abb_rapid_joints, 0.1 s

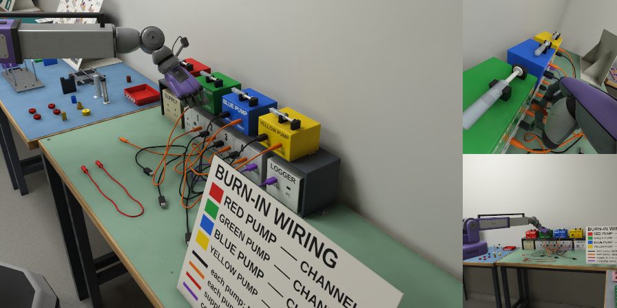R joints -4 85 215 -29 -58 84, 861 -3 958, 28 20 -94, 45 -89 -6, 0, tips 19 37 104, 20 58 104, 7 32 70, -8 29 64, -17 31 57. Torso joints 704. Base. Camera 730 -1240 1530, 15 85 -51, 98 -18 -1
MoveAbsJ [-4.1,85.4,214.7,-28.8,-58.1,84.2], vmax, fine, tool0;
g_MoveTo 0.0;
Set_thumb [18.7,36.8,103.9];
Set_index [19.9,57.7,103.8];
Set_middle [6.7,32.3,70.0];
Set_ring [-8.0,28.9,64.2];
Set_little [-17.2,31.3,56.8];
Set_torso [703.7];
Set_base [0.0,0.0,0.0];

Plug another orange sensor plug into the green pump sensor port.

MoveAbsJ [-4.1,85.5,215.8,-28.8,-58.0,84.2], vmax, fine, tool0;
Set_thumb [19.6,41.7,100.7];
Set_index [20.5,52.0,100.8];
Set_middle [6.7,32.1,69.9];
Set_ring [-8.1,28.5,62.8];
Set_little [-16.5,31.4,57.4];
Set_base [0.1,0.0,0.0];
